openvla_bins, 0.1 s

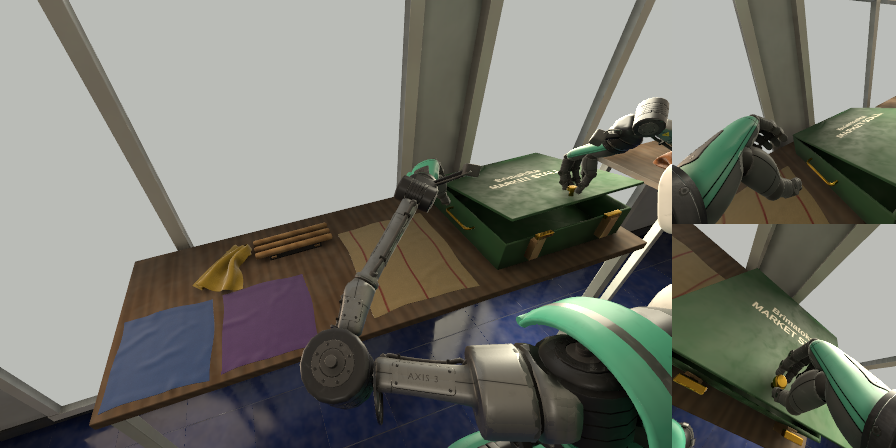R 626 -99 831, 13 85 52, -28 -47 84, 15, tips 15 31 124, 22 62 126, 4 59 125, -12 54 122, -28 56 109. L 262 -89 774, 57 33 75, 9 89 -46, 60, tips 15 -9 124, 21 -84 126, 4 -84 125, -12 -85 122, -27 -87 110. Base. Camera 700, -8 -77 -63

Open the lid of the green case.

127 124 127 123 129 127 0 128 128 128 128 128 128 128 128 128 128 128 128 128 128 128 132 128 131 136 137 126 161 128 128 128 128 128 128 128 128 128 128 128 128 128 128 128 128 128 128
